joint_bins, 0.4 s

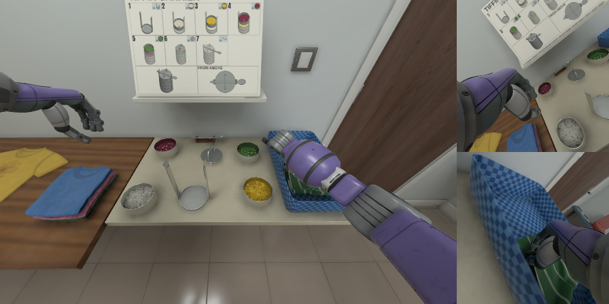R joints 77 24 -55 63 13 -91 84, 623 -275 820, -7 -8 -99, 55 -84 2, 7, tips 15 36 124, 21 58 125, 4 59 125, -13 54 122. L joints 89 86 -43 124 76 -70 35, 467 329 1123, 14 -1 -99, -99 8 -14, 24, tips 15 -27 124, 21 -66 125, 4 -66 125, -13 -67 122. Torso joints 441. Base. Head 0 42. Camera 166 0 1331, 74 0 -67, 0 -100 0

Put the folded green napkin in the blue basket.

129 129 129 131 129 125 127 53 128 124 128 128 131 128 128 131 128 128 135 128 128 128 128 128 128 128 128 63 128 128 128 128 128 128 128 128 128 128 128 128 128 128 128 128 128 128
